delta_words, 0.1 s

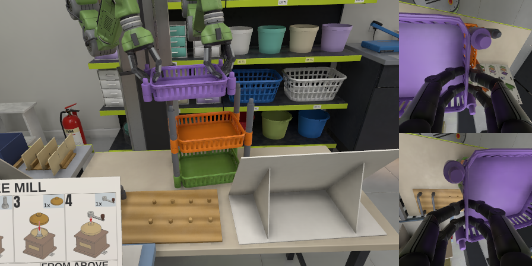R -156 244 773, 27 95 -16, 96 -24 14, 0, tips 18 -5 145, 18 8 146, -18 9 146, -18 -3 145. L 62 244 806, 13 97 -18, 98 -10 15, 0, tips 18 4 146, 18 -8 146, -18 -7 146, -18 5 145. Base. Camera 613, -1 50 87, 100 3 0

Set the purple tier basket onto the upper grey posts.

R right 3 tipaway 0t501526482i501459468m501459470r501536474 L right 4 down 1 tipaway 0t500469478i500538474m500539472r500463473 B500500500
